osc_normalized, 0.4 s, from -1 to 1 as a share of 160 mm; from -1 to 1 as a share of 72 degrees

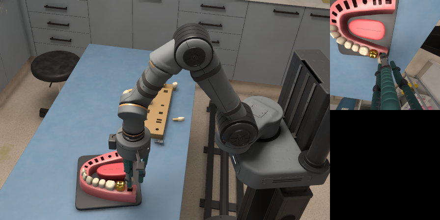R 470 79 959, 0 0 -100, -63 -78 0, 31. Base. Camera 505 818 1869, -13 -76 -64, -99 12 5

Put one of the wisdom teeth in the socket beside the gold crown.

[0.001, 0.000, -0.087, 0.004, 0.005, 0.000, 0.56, 0.000, 0.000, 0.000]
